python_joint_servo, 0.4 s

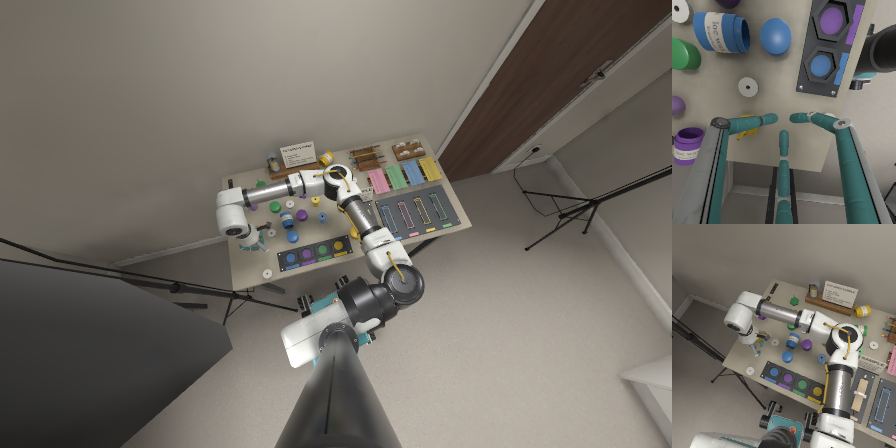R joints 84 5 -84 90 -98 95 116, 413 154 92, 0 0 -100, -86 51 0, 22, tips 0 -17 200, 15 8 199, -15 9 199. Torso joints 376. Camera 50 -26 1015, 33 -15 -93, -42 -91 0
arm.servo_j([1.458, 0.081, -1.464, 1.578, -1.715, 1.665, 2.023])
arm.gripper.move(0.022)
arm.move_thumb(0.000, -0.017, 0.200)
arm.move_index(0.015, 0.008, 0.199)
arm.move_middle(-0.015, 0.009, 0.199)
torso.move(0.376)

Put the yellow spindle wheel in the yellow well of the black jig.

arm.servo_j([1.489, 0.053, -1.442, 1.495, -1.694, 1.683, 1.967])
arm.move_thumb(0.000, -0.018, 0.200)
arm.move_index(0.015, 0.009, 0.199)
